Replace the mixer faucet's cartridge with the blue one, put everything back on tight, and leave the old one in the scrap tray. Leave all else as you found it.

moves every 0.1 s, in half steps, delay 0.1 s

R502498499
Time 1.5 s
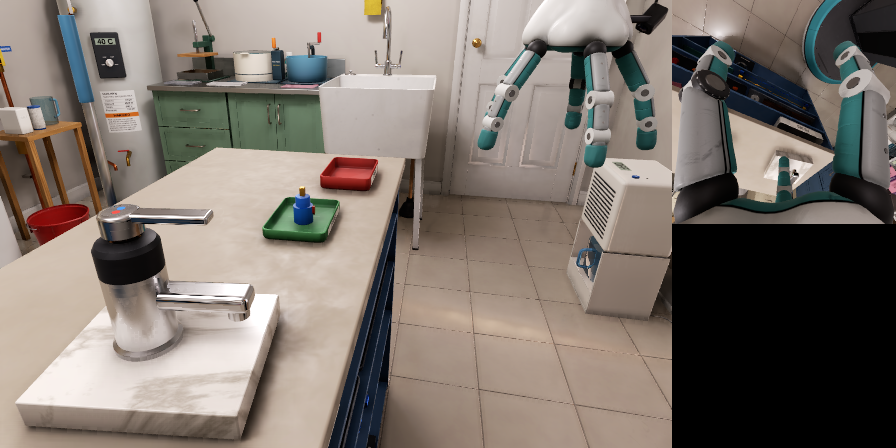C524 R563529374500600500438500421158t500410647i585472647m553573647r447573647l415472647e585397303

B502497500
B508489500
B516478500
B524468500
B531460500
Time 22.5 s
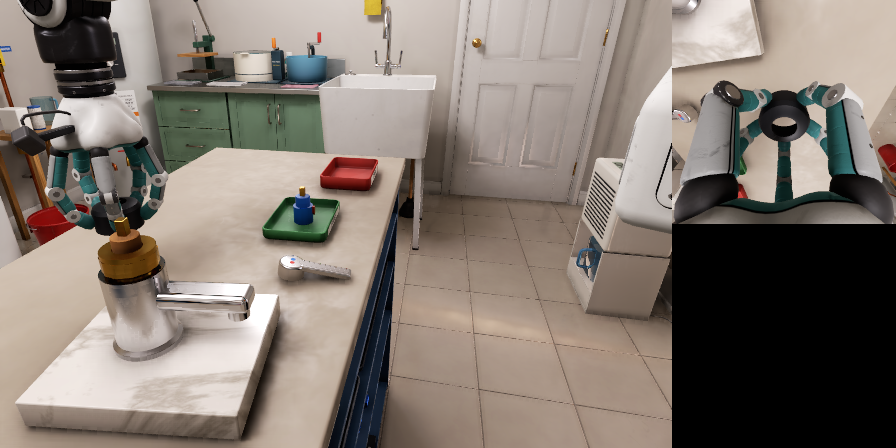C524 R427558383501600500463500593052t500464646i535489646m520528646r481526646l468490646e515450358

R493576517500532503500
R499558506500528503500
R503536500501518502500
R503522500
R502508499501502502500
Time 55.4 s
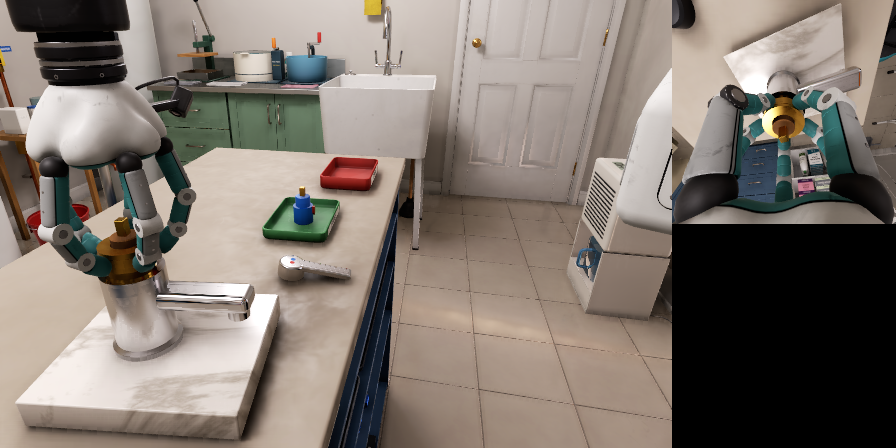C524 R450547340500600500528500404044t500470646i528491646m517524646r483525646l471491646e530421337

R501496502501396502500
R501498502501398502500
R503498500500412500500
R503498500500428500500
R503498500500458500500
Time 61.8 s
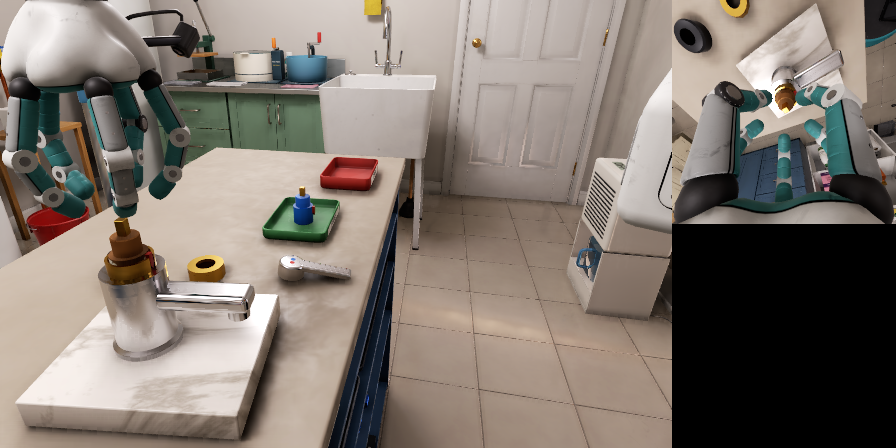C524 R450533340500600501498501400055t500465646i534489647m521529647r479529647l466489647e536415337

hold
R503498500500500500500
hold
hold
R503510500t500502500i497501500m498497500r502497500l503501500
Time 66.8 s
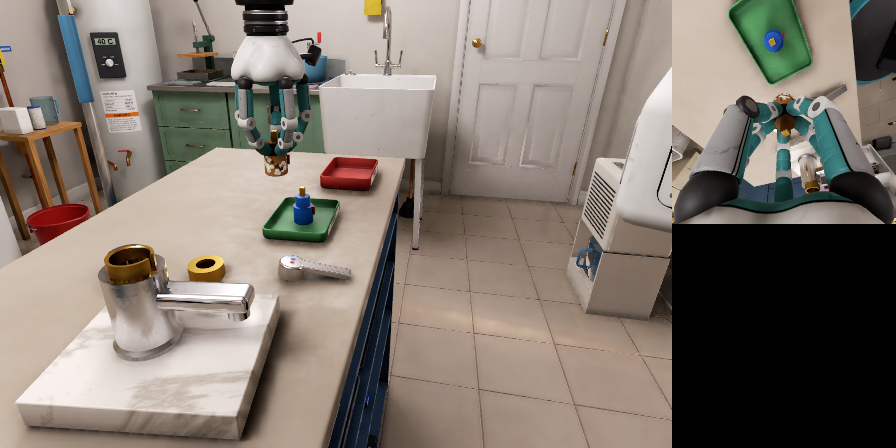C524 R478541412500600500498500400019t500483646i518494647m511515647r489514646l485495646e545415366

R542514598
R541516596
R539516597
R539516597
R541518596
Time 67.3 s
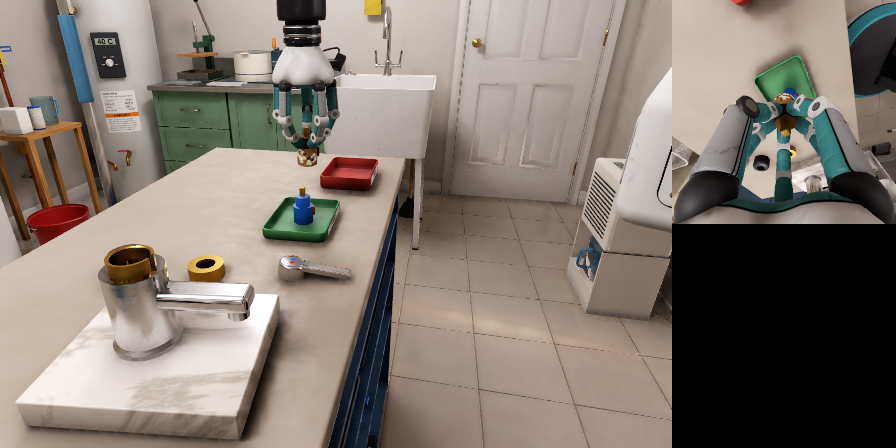C524 R488546438500600500498500400019t500483646i518494647m511515647r489514646l485495646e547422380

R541520596
R541520596
R541522596
R539524595
R538528593
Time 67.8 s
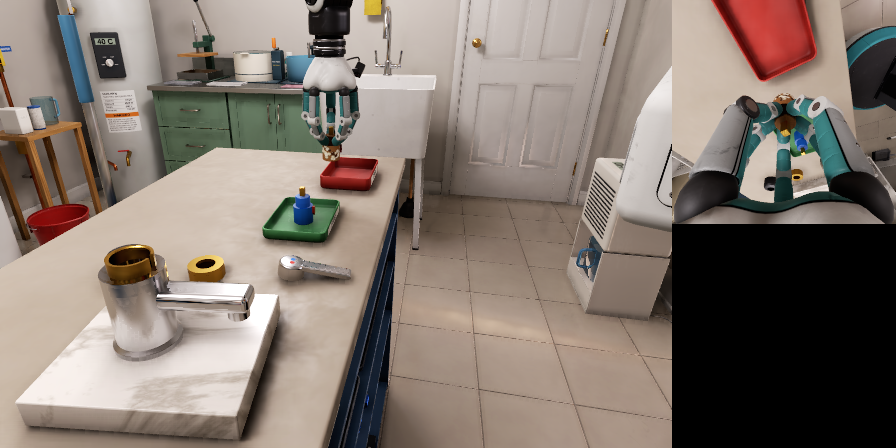C524 R498552465500600500498500400019t500483646i518494647m511515647r489514646l485495646e550433394

R537534591
R536542582
R528546568
R517546542
R509544516
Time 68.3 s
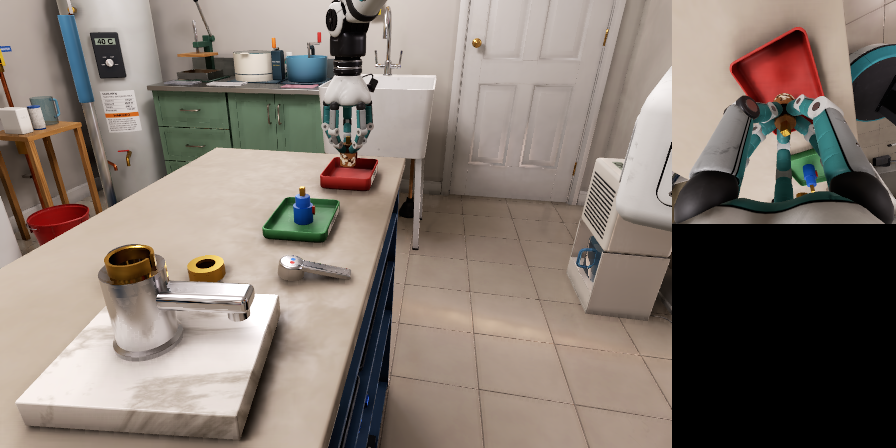C524 R507564487500600499497499400019t500483646i518494647m511515647r489514646l485495646e552453407

R501534502i466512473m479470472r525474473
R500522497
R500508497
hold
R500502497500502500500
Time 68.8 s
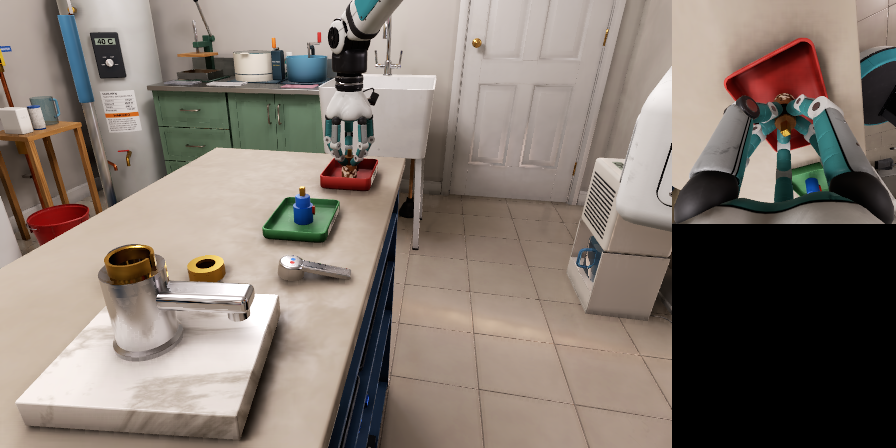C524 R507570488500600500497500400019t500483646i518494646m512515646r490514646l485495646e552459409

hold
hold
Rt500519489i473510482m483476481r519479482l525506483
R500502497500498500500t500507497i490504495m494491495r507492495l509502495
Rt500499500i500500501m500500501r500500501l499500500
Ri501500500m500501500r500501500
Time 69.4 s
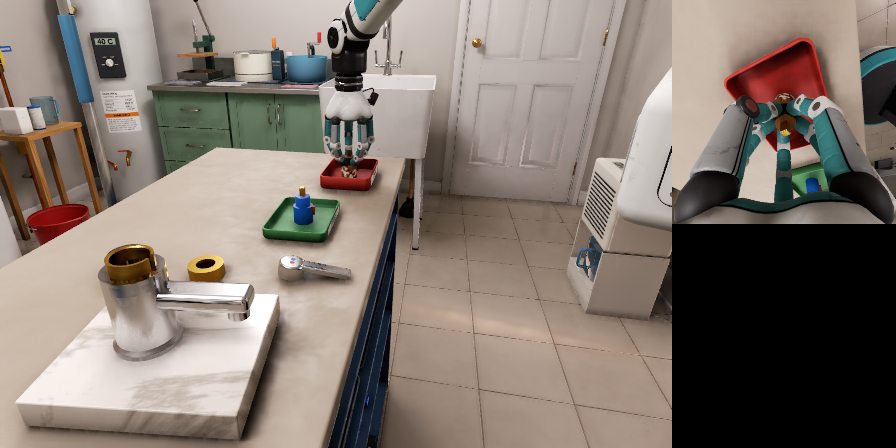C524 R507570488500600500498500400020t500482647i518494647m512515647r489514647l484495646e552460409

Rt500500499m500501499
Rt500500499i500500499m500500499r500501499l500500499
R503498498t500498499i502499499m502502499r499502499l498499499
R502494496t500493500i506498499m504505500r496506499l493497500
R500482497t500488500i510497499m506509499r493510499l488496500
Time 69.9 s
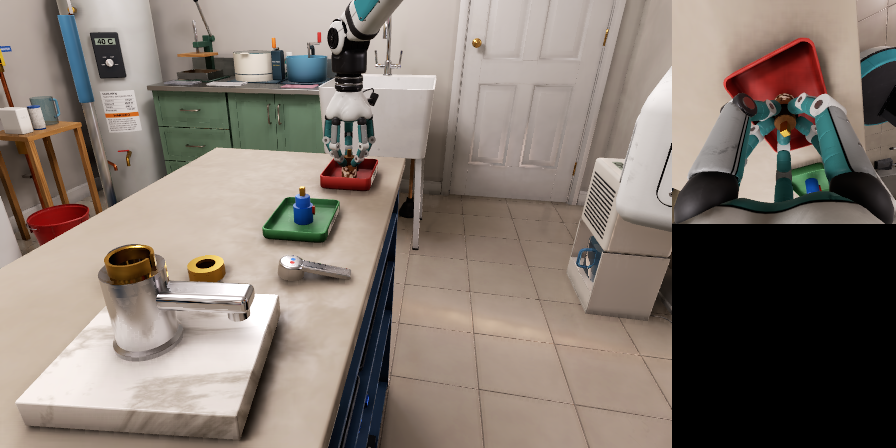C524 R507570488500600500498500400026t500480646i521493647m513518646r488516647l482494646e552460409

R500468497t500488501i511497500m506509500r493510500l487496501
R502448499t500489500i510497500m506509500r493509500l489496500
R500436497i506498501m504505501r496506501l493498501
R496442483t500497500
R490456465
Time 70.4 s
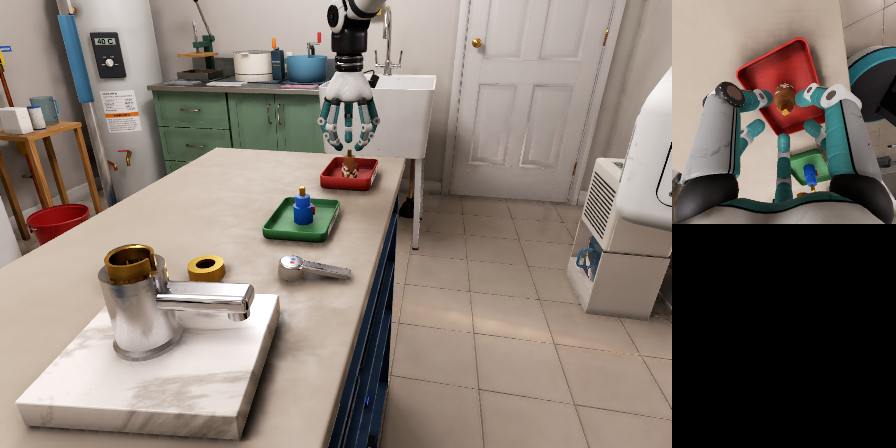C524 R507559487500600500498500400054t500464646i533489646m521529647r479528646l467489646e553453408

R476468438
R467478415
R464488403
R464492400
R463496399
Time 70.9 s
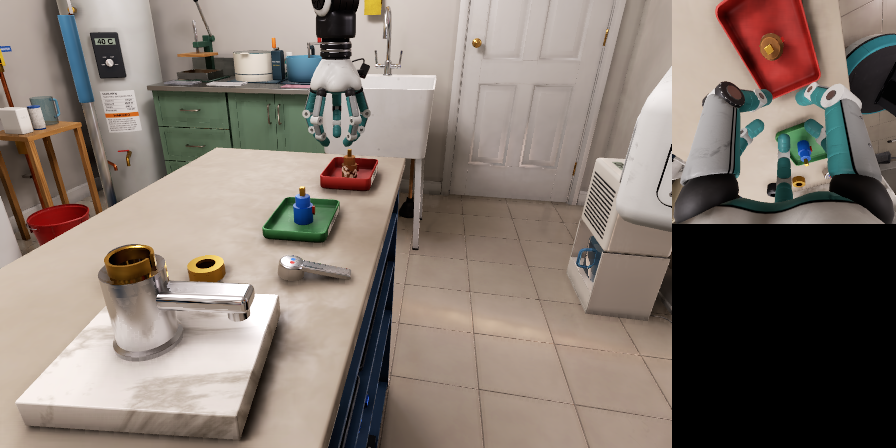C524 R499553468500600500498500400055t500464647i534489647m521529647r479529647l466489647e551438398

R463500399
R464504400
R464506403
R465508408
R469514414
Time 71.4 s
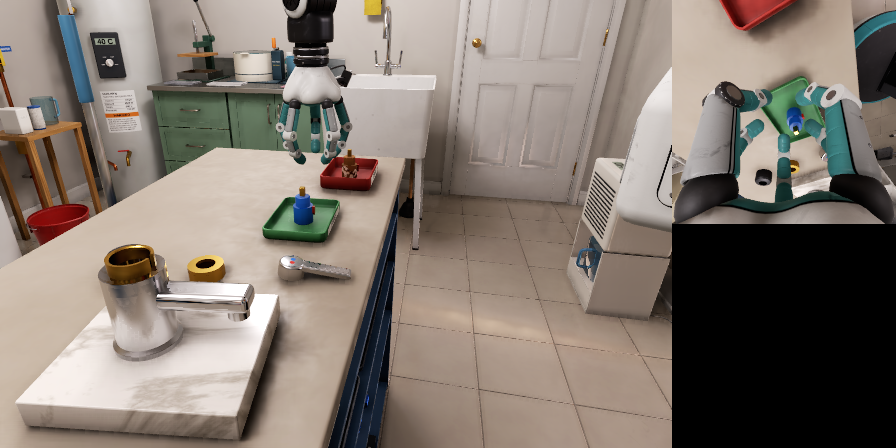C524 R489554441500600500498500400055t500464647i534489647m521529647r479529647l466489647e546428386

R478518434
R487518460
R496512483
R500506497
R503502500
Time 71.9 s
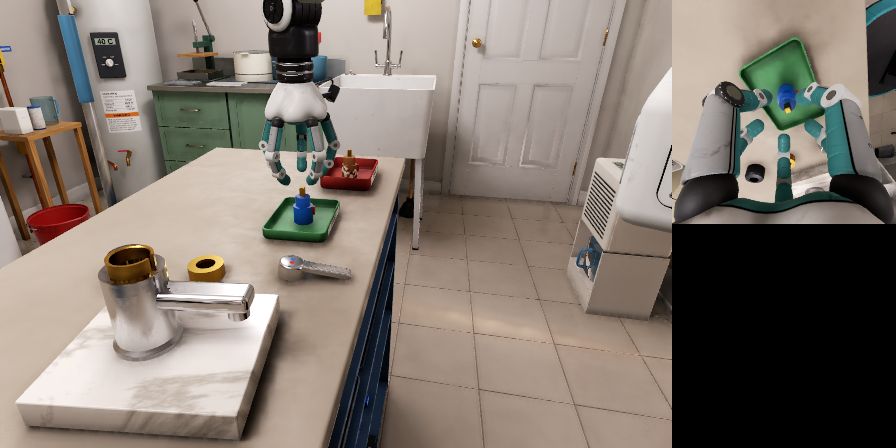C524 R484558429500600500498500400055t500464647i534489647m521529647r479529647l466489647e542427380

hold
hold
hold
R504510495t500504500i496501500m497497500r502497500l504501500
R505522489t500505500i495502500m496496500r503496500l506502500
R504538492t500505500i494502500m496496500r503496500
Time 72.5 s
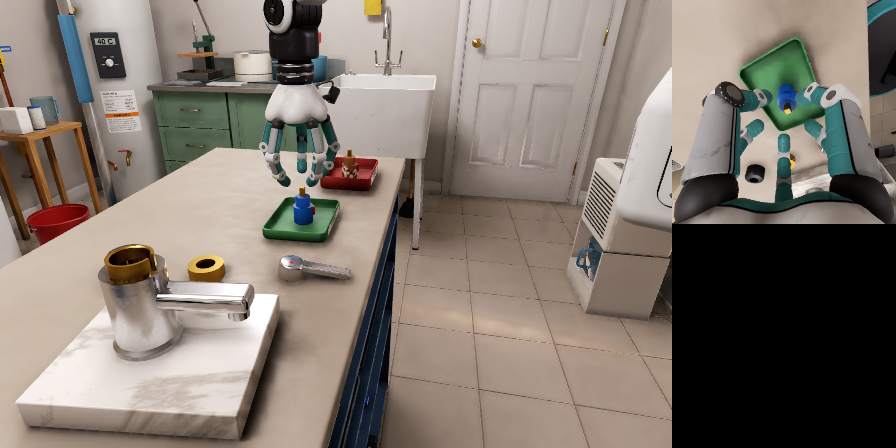C524 R484560428500600500498500400055t500465647i533489647m521529647r479529647l467489647e541427380

R503546498t500505500i494502500m497495500r503496500l506502500
R503540500t500505500i494502500m497495500r503496500l506502500
R502526499t500505500i494502500m497495500r503496500l506502500
R502512499t500505500i494502500m496495500r503495500l506502500
Rt500505500i494502500m496495500r503495500l506502500
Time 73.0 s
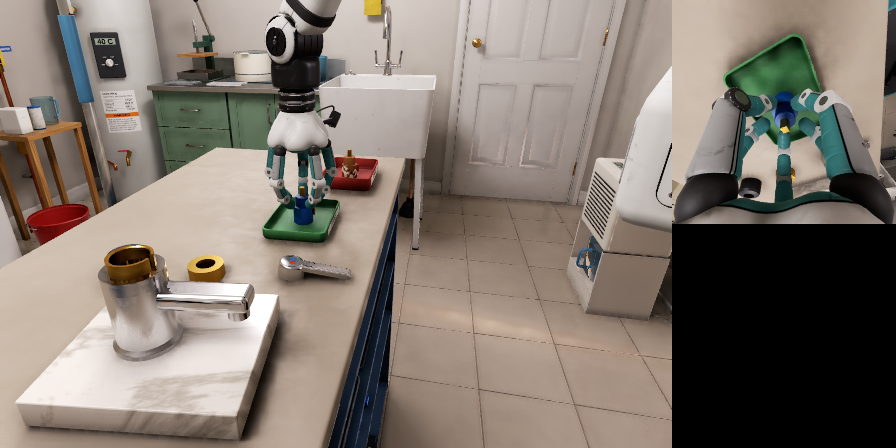C524 R484570427500600500498500400038t500473647i525492647m516522647r484523647l475492647e538433382

Rt500505500i494502500m496495500r503495500l506502500
Rt500505500i494502499m496495499r504495499l506502499
Rt500505500i494502499m496495499r504495499l506502499
Rt500505500i498500499m498497500r504496500l502500499
Rt500501500i497500499m499498499r501500500l503501499
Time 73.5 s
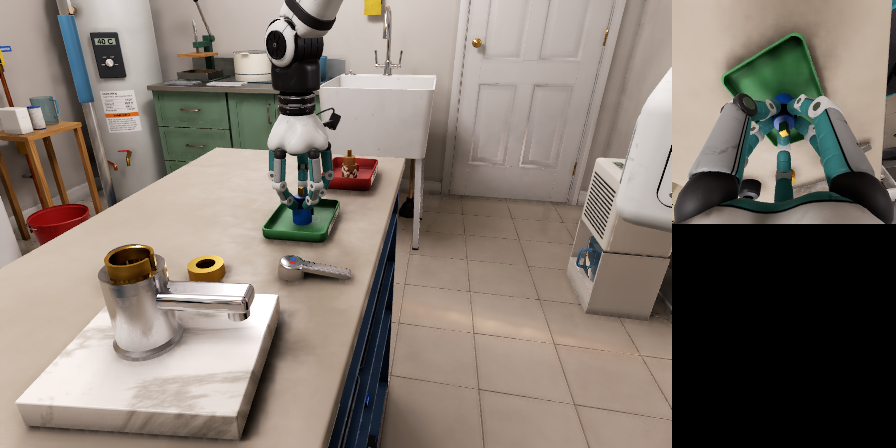C524 R484570427500600500498500400023t500480647i519494648m511516647r488516647l481494648e538433382

Rt500510494i484505491m491487491r508489492l516505491
Rt500519488i471509481m483476481r516478482l529509481
R503496500t500526482i464512471m478470472r520472474l536511471
R503490500t500525483
R503478500
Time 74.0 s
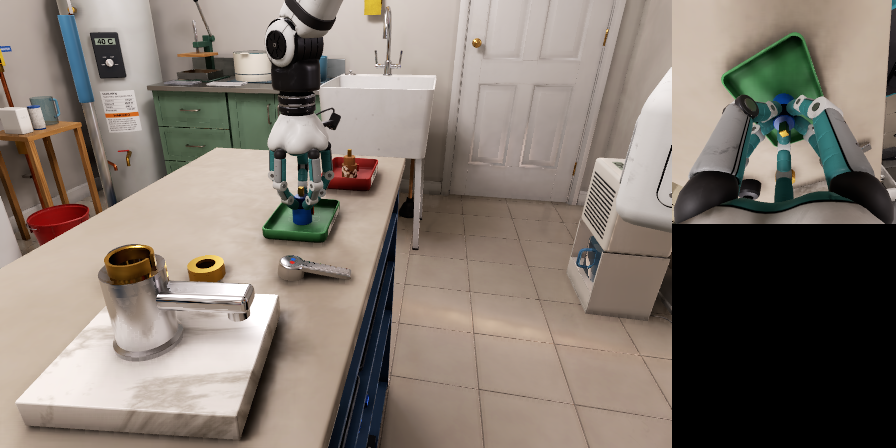C524 R484570427500600500498500400020t500482646i518494647m511515647r489515646l482495647e538433382

R503462500
R503450500
R502450499
R502458499
R502476499
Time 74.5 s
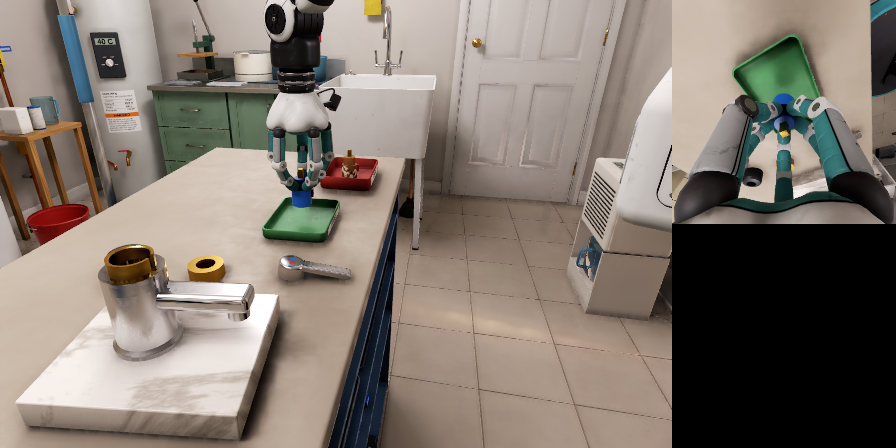C524 R485561427500600500498500400020t500483646i518495647m511515647r489515646l482495647e541427380

R503490500
hold
hold
R501486494500498500500
R497472485
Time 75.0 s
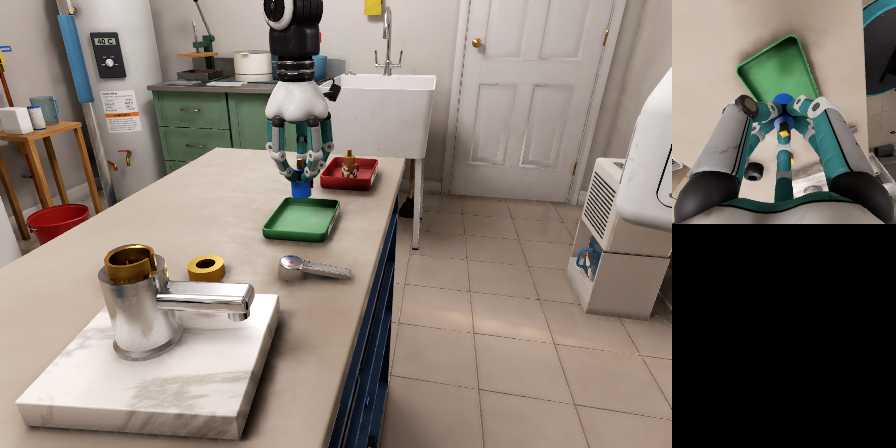C524 R485557427500600500498500400020t500483646i518495647m511515647r489515646l482495647e542426379

R486458463500498500500
R477450440500496500500
R471450420
R467456408500496500500
R465464405
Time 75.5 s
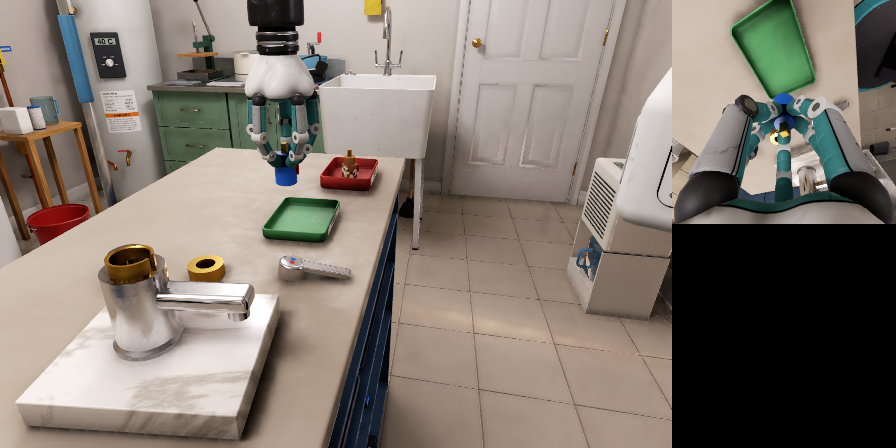C524 R479546412500600500500500400020t500483646i518495647m511515647r489515646l482495647e544418370

R464468403498496501500
R464470403498496501500
R464472403
R464474403500496500500
R464478400
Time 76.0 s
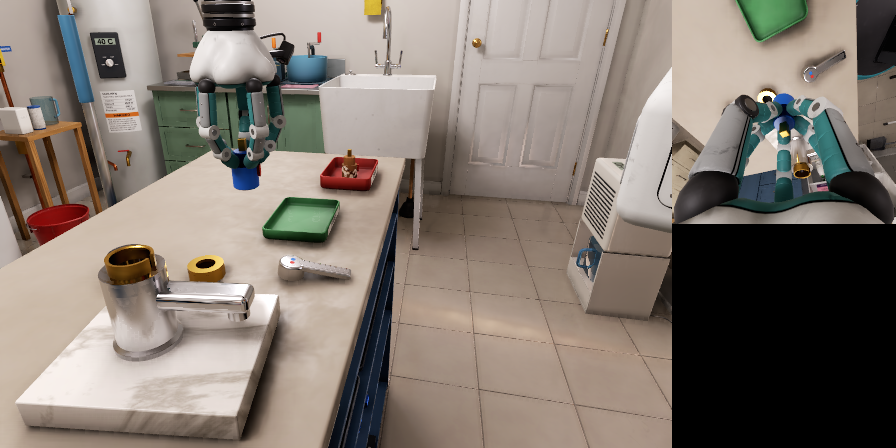C524 R468538386500600501504501400020t500483646i518495647m511515647r489515646l482495647e543413357

R463480402498496501500
R463480402498496501500
R463482402498496501500
R464486400
R465490405498496501500
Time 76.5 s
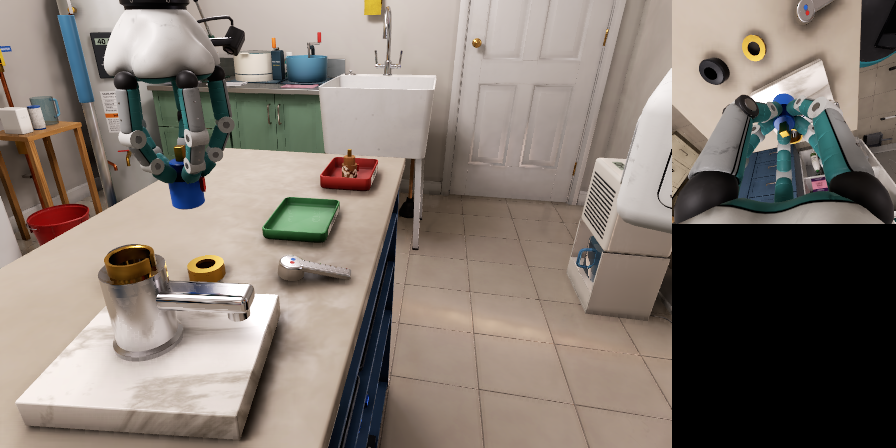C524 R457534359500600501507501400020t500483646i518495647m511515647r489515646l482495647e540412345

R467494411
R477502433499498498500
R486508456499498498500
R493508480498498501500
hold
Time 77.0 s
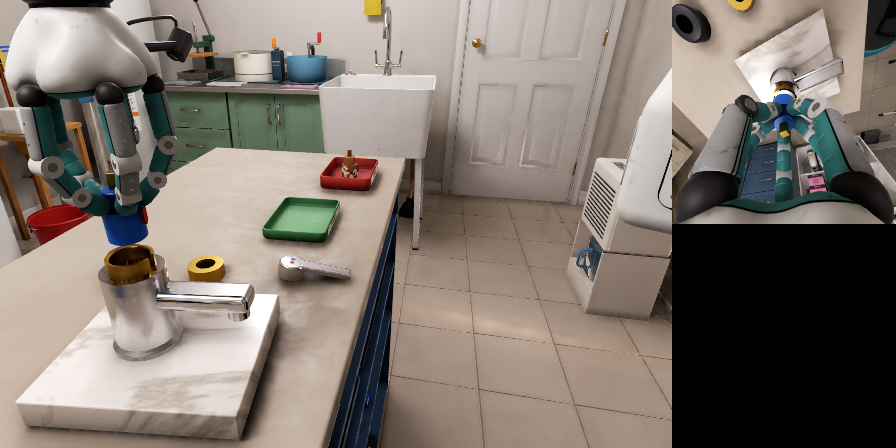C524 R450535340501600500510500401020t500483646i518495647m511515647r489515646l482495647e536415337

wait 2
R503498500
hold
R503500500
R504504499500502500500
R504510499500504500500
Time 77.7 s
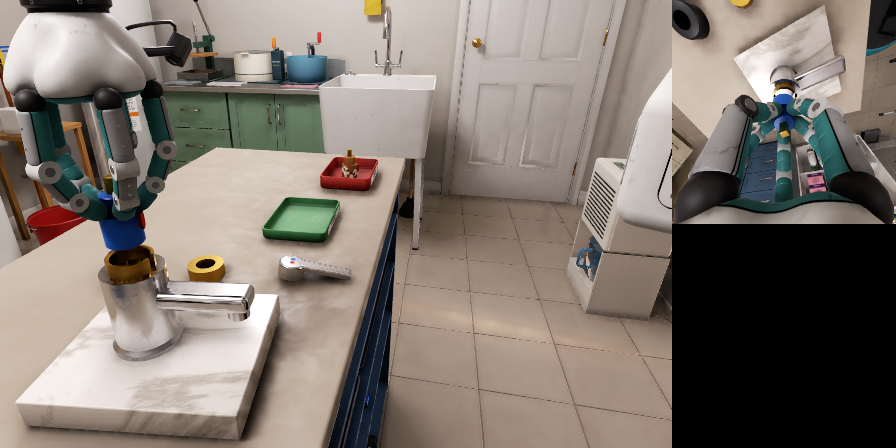C524 R450535340500600500510500401020t500483646i518495647m511515647r489515646l482495647e535416337

R504516499
R503518500
R503520500
R503522500
R503522500
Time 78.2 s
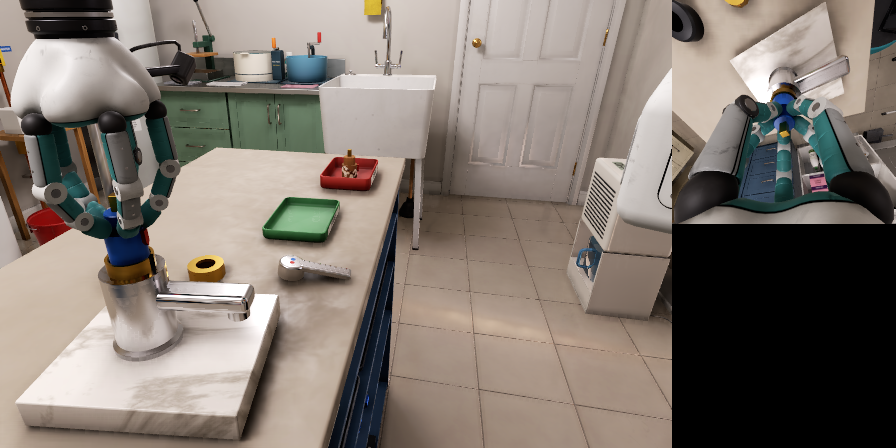C524 R450540340500600500508500400020t500483646i518495647m511515647r489515646l482495647e533418337

R503520500
R503516500
R503512500
hold
hold
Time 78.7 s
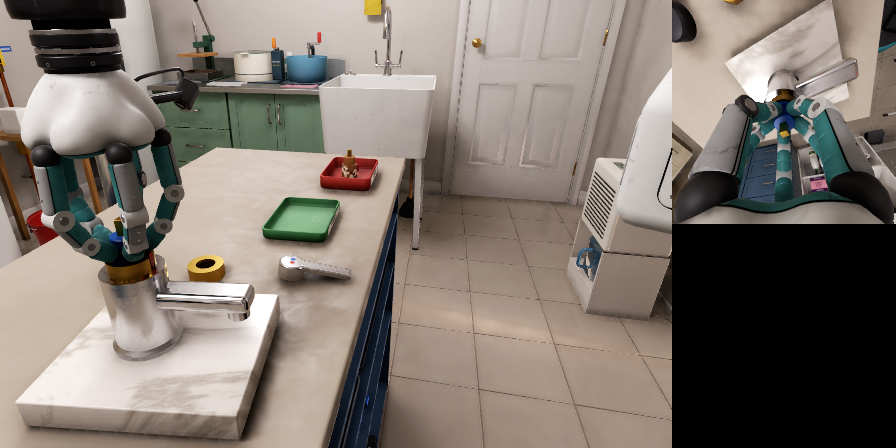C524 R450545340500600500508500400020t500483646i518495647m511515647r489515646l482495647e531420337

R504502499t500523484i465511472m479471472l535511472
Rt500512491i477507483m487481483r513482484l523507483
Rt500490499i504498496m503503496r497504497l496498496
Rt500476501i523492499m515520499r485520500l477492499
Rt500471501i527491500m517524500r483524501l472491500
R503496500i525492502m515522502l475492502
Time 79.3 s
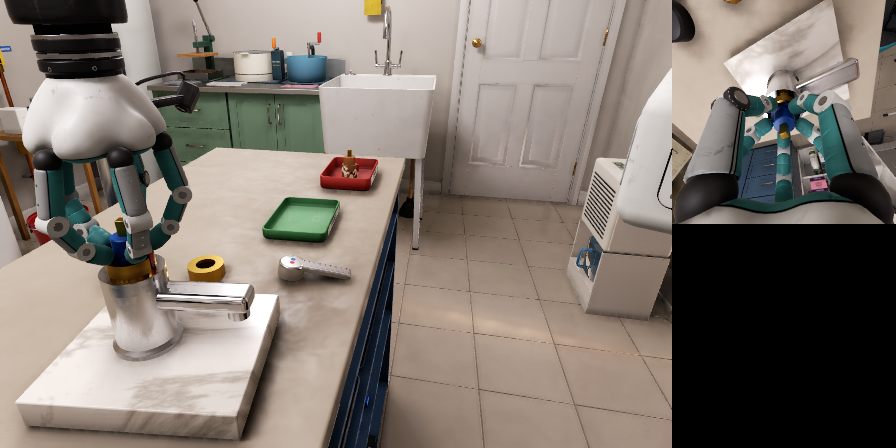C524 R450546340500600500508500400044t500468646i527491645m517523645r483524645l473491645e531420337

R503494500t500491500i512497501m507510501r493509501l488496501
R503492500i503499500m502502500r498502500l497499500
R503480500m500499500
R503466500500498500500t500501500i499500500
R503448500501494502500
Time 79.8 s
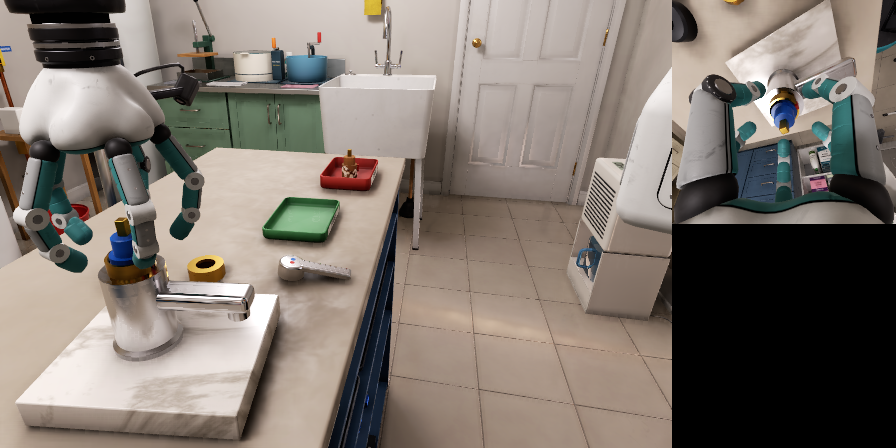C524 R450543340500600500509500400077t500453646i544485646m528537646r472537646l456486646e532419337

R503436505500490500500
R504440517500484500500
R505458535500478500500
R506490564500472500500
R507516590500466500500
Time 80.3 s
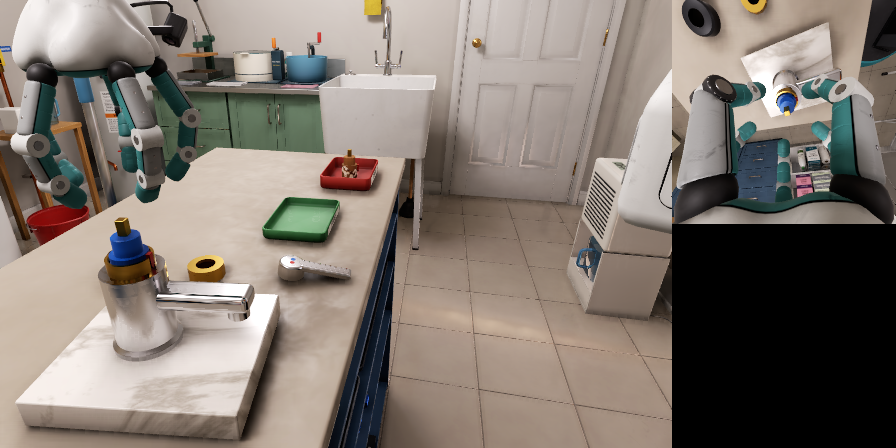C524 R451530345500600500523500403076t500454646i544486646m527537646r473537646l456486646e537414338

R507536600500464500500
R507546597500464500500
R509558589500464500500
R509568582501464502500
R506576571501464502500
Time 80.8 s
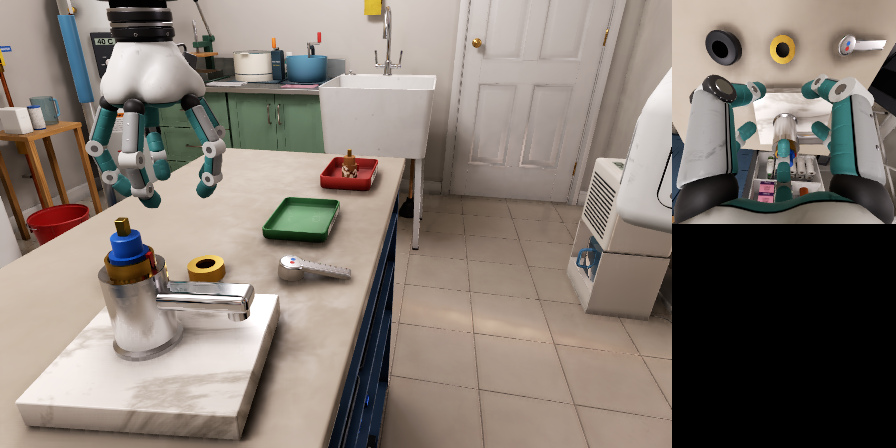C524 R452543371500600499554499416076t500454646i544486646m527537646r473537646l456486646e533420350

R506584561501464502500
R506590547501464502500
R505588531501466502500
R504570517503470500500
R503548508503474500500
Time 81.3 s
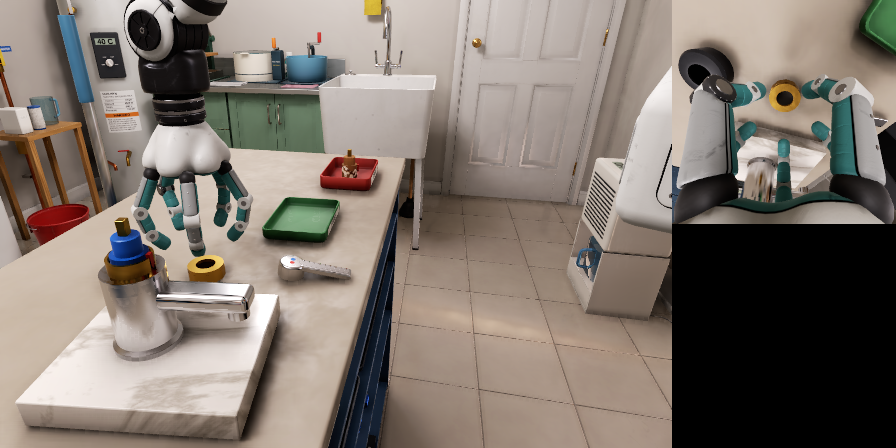C524 R453566384500600500578500438076t500454646i544486646m527537646r473537646l456486646e524433359

R503524500500482500500
R503508500
hold
hold
hold
R502506499t500503500i497501500m498498500r502498500l503501500
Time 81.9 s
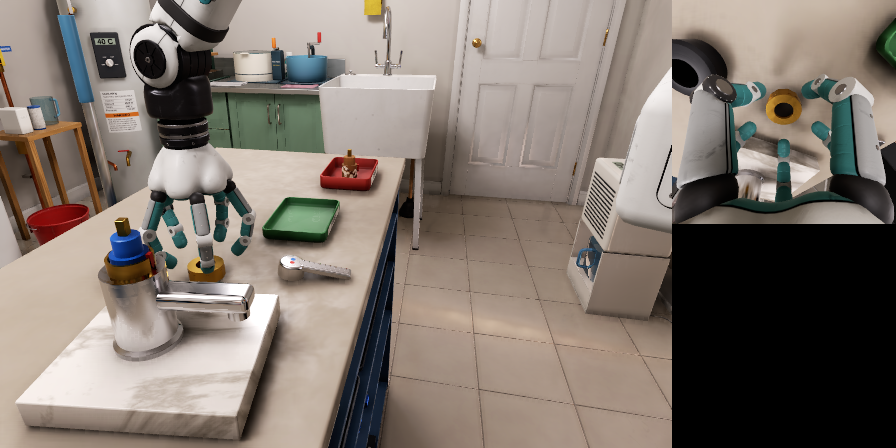C524 R453572384500600500585500447076t500454646i544486646m527537646r473537646l456486646e522438360

R502514499t500504500i496502500m497497500r503497500l504501500
R503522500t500504500i496502500r503497500
R503526500t500504500i496501500m498497500r503497500l504501500
R503524500t500504500i496501500m498497500r502496500l504501500
R503516500t500504500i496501500m498497500r502496500l504501500
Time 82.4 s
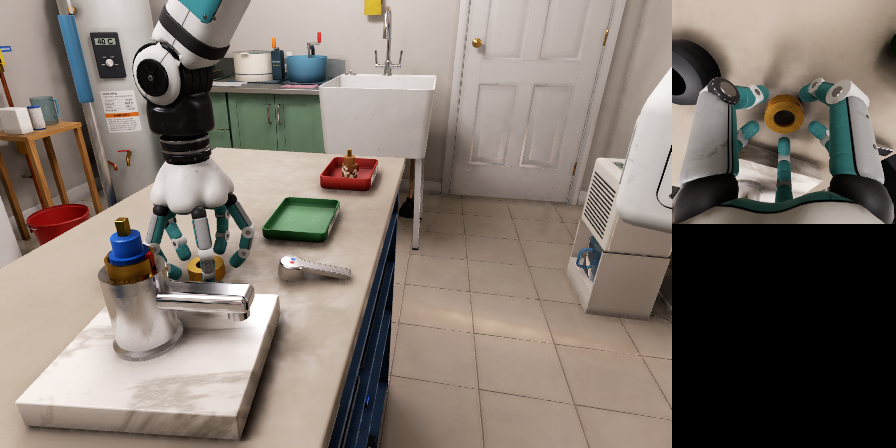C524 R452577384501600500585500447067t500459646i539487646m524534646r476534646l460487646e520441361

R503508500t500504500i496501500m498497500r502496500l504501500
Rt500504500i496501500m498497500r503497500l504502500
Rt500504500i496501500m498497500r503497500l504502500
Rt500504500i496501500m498497500r503497500l504502500
Rt500504500i496502500m498497500r502497500l504501500
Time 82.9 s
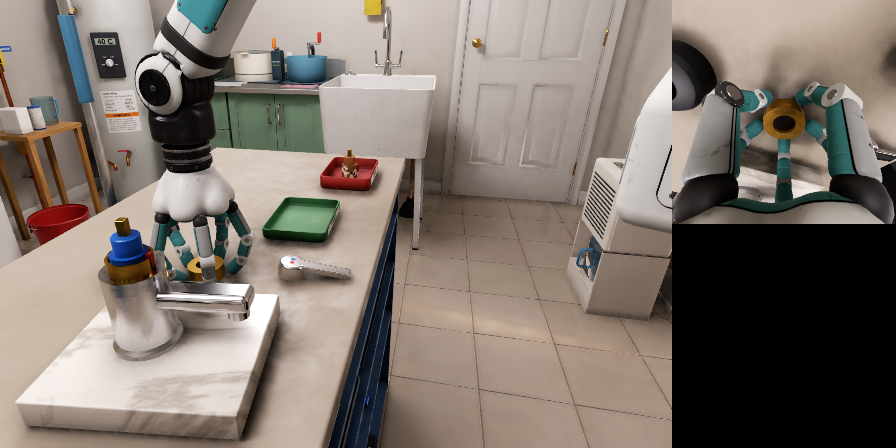C524 R452579384500600500584500447056t500465646i534489646m522530646r479529646l465489646e519443361

Rt500504500i496502500m498497500r502497500l504501500
Rt500504500i496502500m498497500r502496500l504501500
Rt500499500i499500500r499500500l504501500
Ri501500500m500499500l499500500
R503496500t500510496i486504494m492490495r509488494l513504494
R503490500t500520491i473509486m484479487r517477486l526508486
R502478499t500527486i465511477m479471479r522470478l535511478
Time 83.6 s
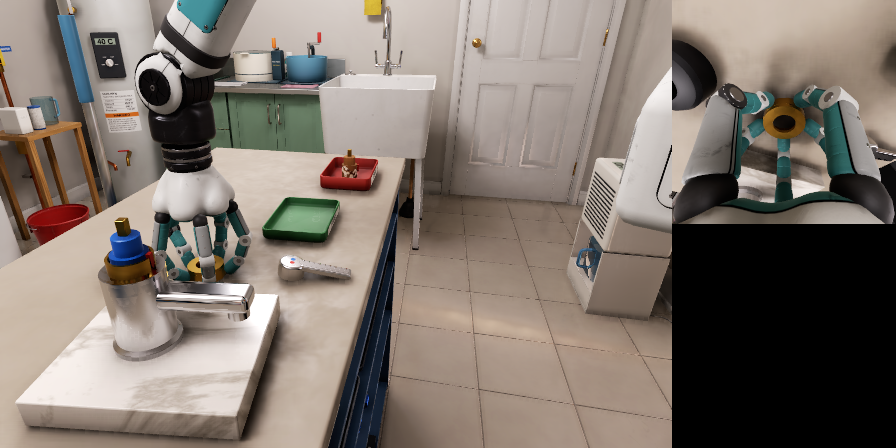C524 R453579384500600500584500447048t500469646i530490646m519526646r481526646l470490646e520442361

R502462499i466511478m480472480r521471479l533511479
R503450500i466511479
R503448500t500524487
R503458500l533510480
R503474500
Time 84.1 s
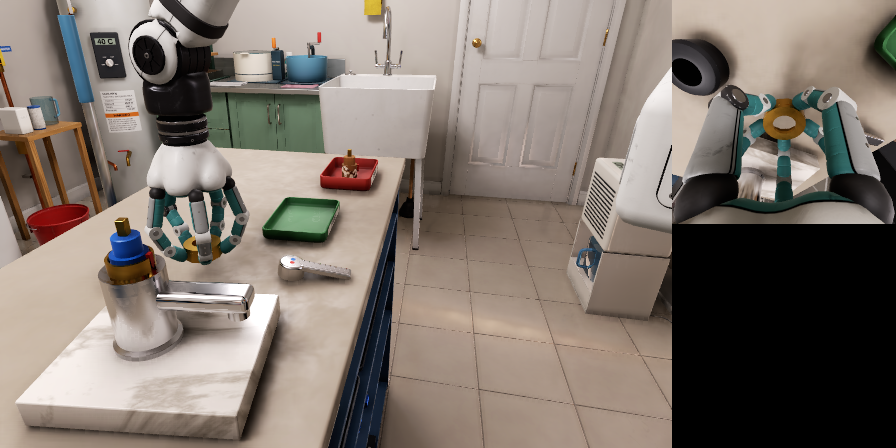C524 R452569384500600500584500447044t500471645i528491646m518525645r482525645l472491645e523436360

hold
hold
hold
R503484498500496500500
R503468493500492500500
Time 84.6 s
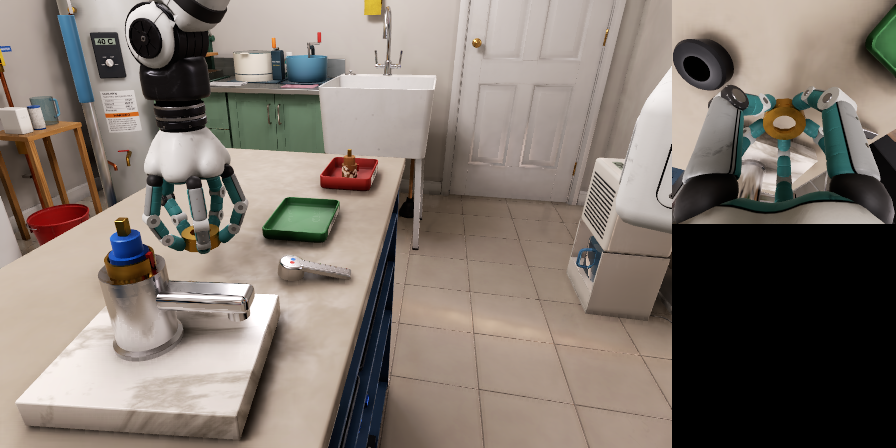C524 R452566384501600500585500447044t500471645i528491646m518525645r482525645l472491645e524435360

R501446480501490502500
R500428466500490500500
R499420447500488500500
R500422434500486500500
R498426423500486500500
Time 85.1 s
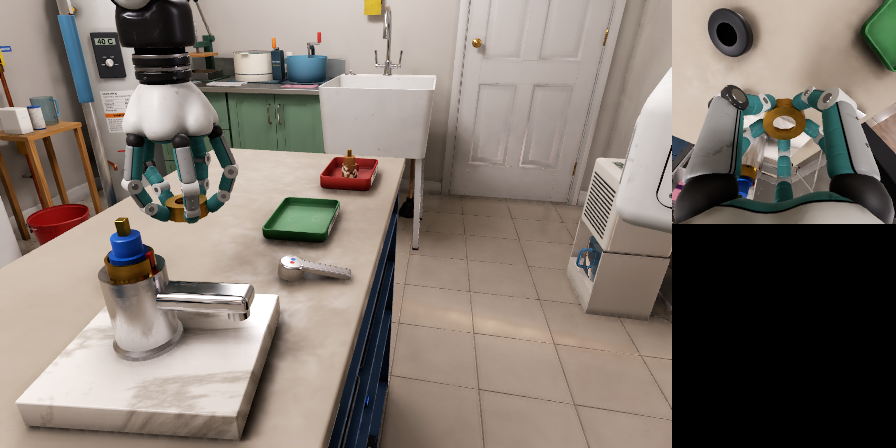C524 R452550375500600501590500456044t500471645i528491646m518525645r482525645l472491645e529425354

R497432419499488498500
R496440415497488500500
R498448411498488501500
R497460409500488500500
R496474415500488500500
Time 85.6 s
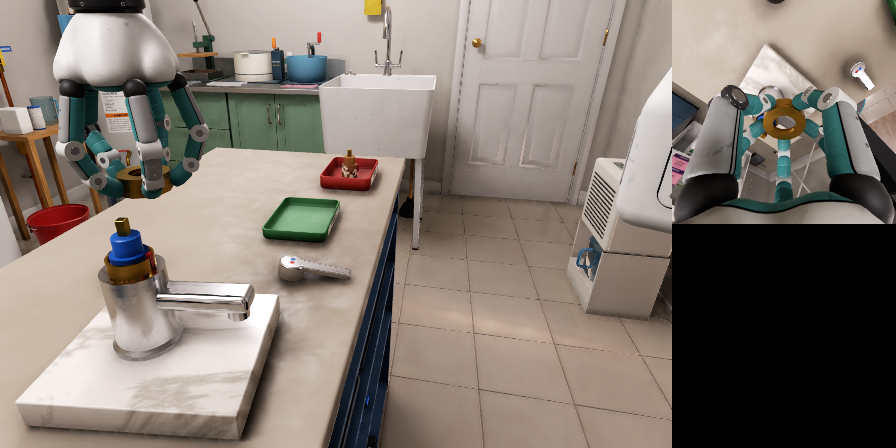C524 R451534352500600500594500467044t500471645i528491646m518525645r482525645l472491645e536416343

R498496438500490500500
R502512464499492498500
R502514486497494500500
R502506496
R503500500
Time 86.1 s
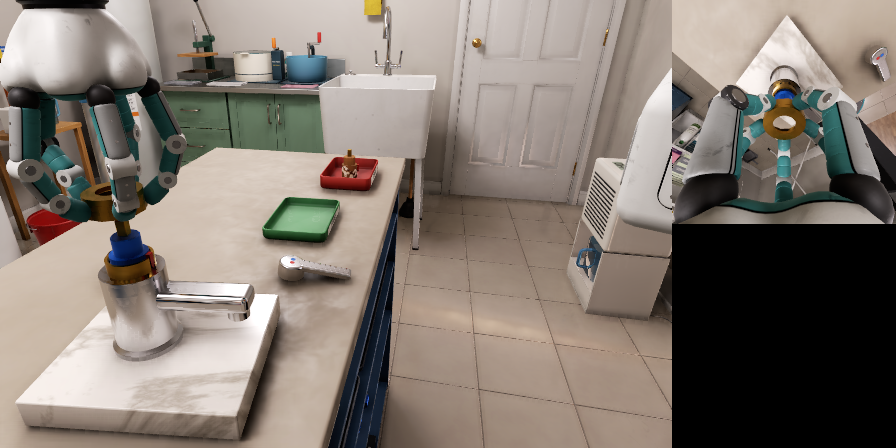C524 R450535340500600500597500474044t500471645i528491646m518525645r482525645l472491645e535416337

hold
hold
R503504500
R504512499
R504524499
R504532499
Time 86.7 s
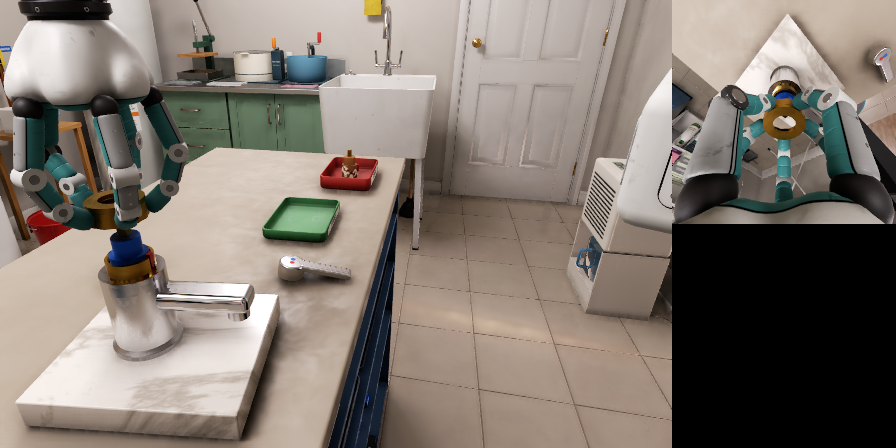C524 R450537340500600500597500474044t500471645i528491646m518525645r482525645l472491645e535416337

R503536500
R503532500i467512479r520471479
R503526500
R503520500
R503514500
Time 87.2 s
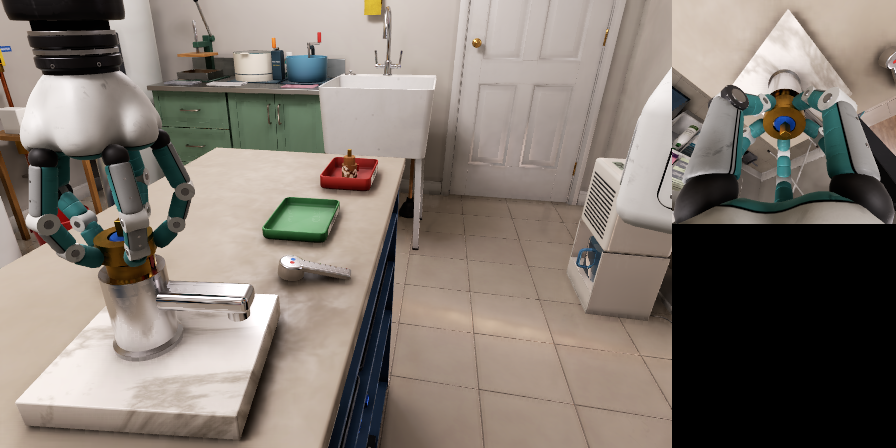C524 R450546340500600500597500474044t500471645i528491645m518525645r482525645l472491645e531420337

R504512499501504502500
R504512499500526500500
R503504500500554500500
R503504500500580500500
R504504499500596500500
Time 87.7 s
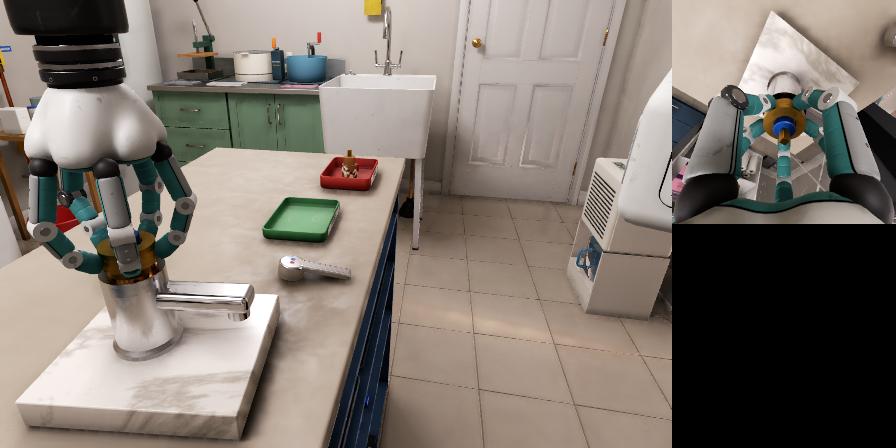C524 R450548340500600500586500449044t500471645i528491645m518525645r482525645l472491645e530421337

R503504498500602500500
R503504498500604500500
R503504498498604501500
R503504498498604501500
R502504499500606500500
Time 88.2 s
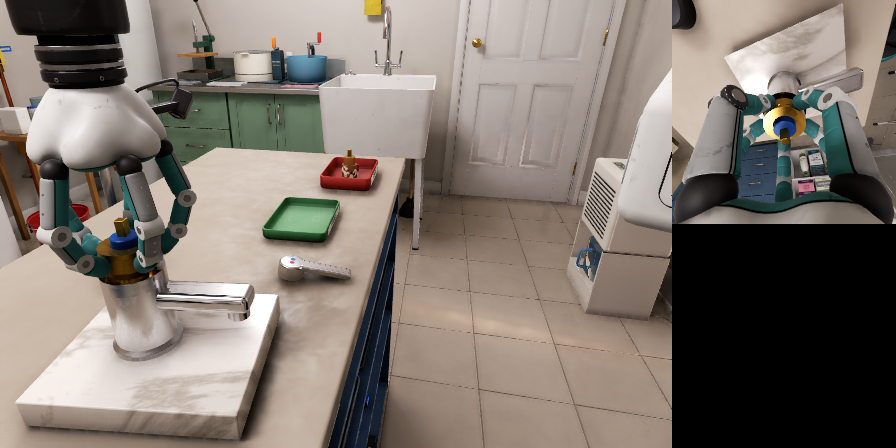C524 R450548340500600500510500400044t500471645i528491645m518525645r482525645l472491645e530421337

R502504499500606500500
R503504498500604500500
R502504499498604501500m479474481r519471480l532511481
R502504499498604501500
R502504499500606500500
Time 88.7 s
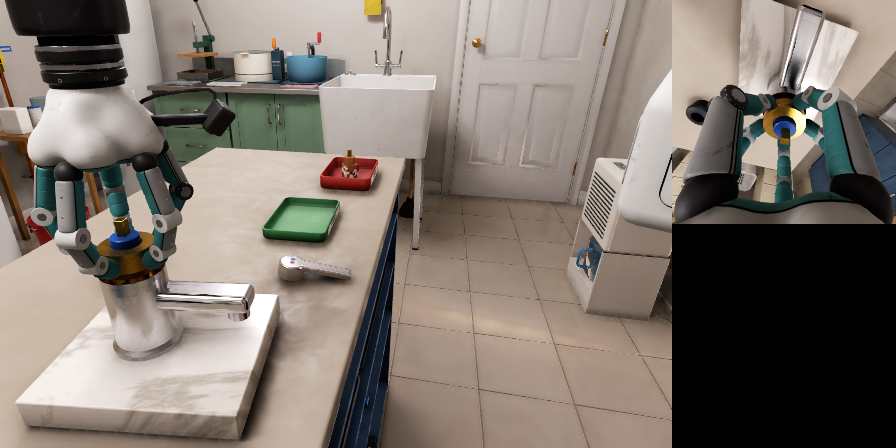C524 R450548340500600500424500435044t500471645i528491645m518525645r482525645l472491645e530421337

R502504499500606500500
R502504499500604500500
R502504499500604503500
R502504499500604503500
R502504499500604500500
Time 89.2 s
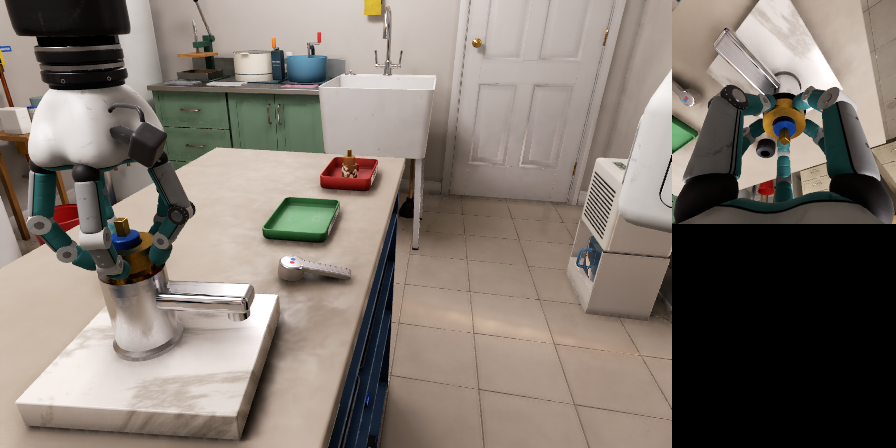C524 R450548340500600500403500526044t500471645i528491645m518525645r481524645l471491645e530421337

R502504499500606500500
R502504499500606500500
R503504500498604501500
R503504500498604501500
R503504500500604500500i468511480m481472481r521471479l532511480
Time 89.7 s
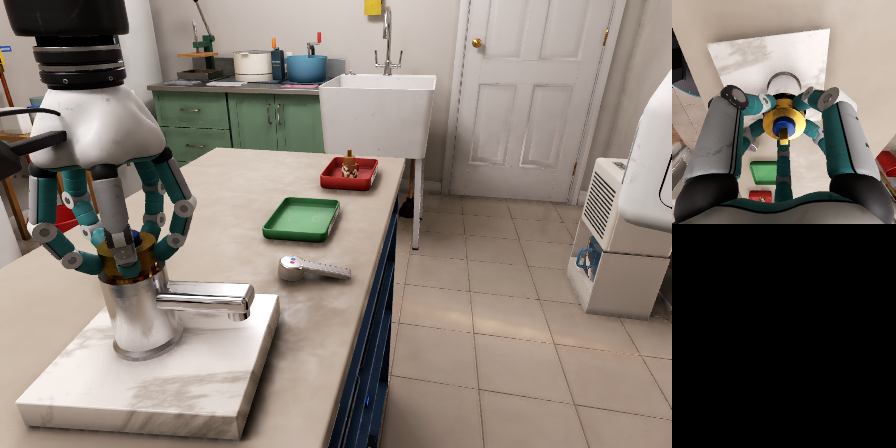C524 R450548340500600500466500594044t500471645i528492645m517525645r481525645l471491646e530421337

R503504500500604500500
R503504500501590502500
R503504500500572500500
R503504500500544500500
hold
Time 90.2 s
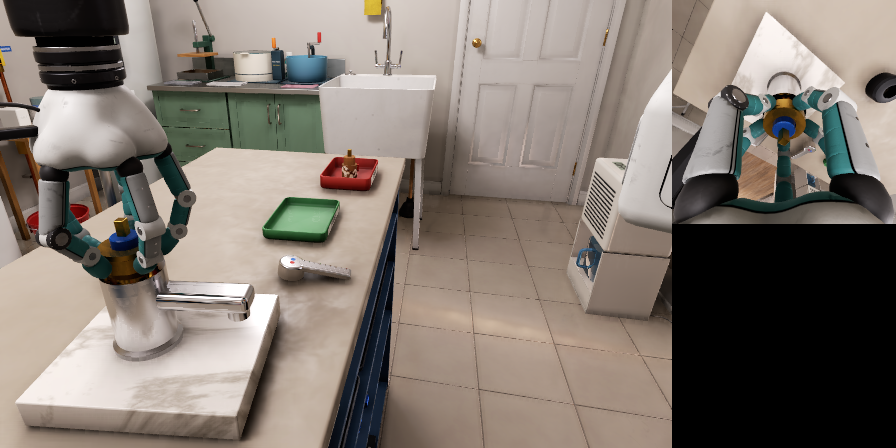C524 R450548340500600500543500590044t500471645i528492645m518525645r482525645l471491645e530421337

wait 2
Rt500514494i481506491m488484492r513483491l519507491
Rt500501500i498501500m499498500r501498500l502501500
R503502500t500499500i501500500m501500500r499500500l499500500
hold
R503502500t500499499m500500499r500500499
R503498500i501500500l500500499
R504496499500496500500t500496500i504499500m502503500r498503500l497499500
